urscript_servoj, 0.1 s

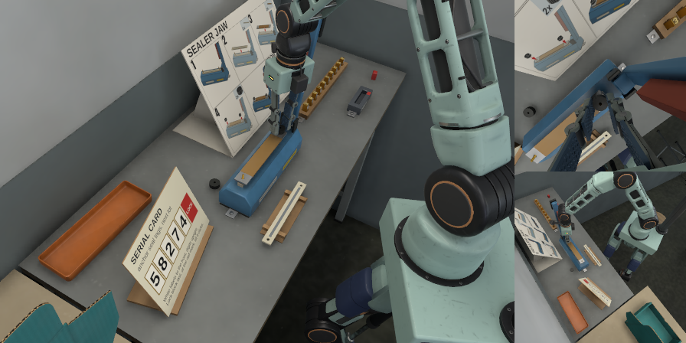R joints 55 34 -1 106 1 40 -4, 301 -401 114, 0 -1 -100, -79 -62 1, 24. Torso joints 386. Base. Camera 359 462 841, -1 -69 -72, -99 -7 8
servoj([0.9550, 0.5947, -0.0216, 1.8468, 0.0095, 0.6920, -0.0755])
rq_move(210)
set_torso([0.386])
set_base([0.000, 0.000, 0.0000])

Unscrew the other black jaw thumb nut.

servoj([1.0426, 0.6001, 0.0909, 1.8438, -0.0865, 0.6997, -0.4592])
rq_move(228)
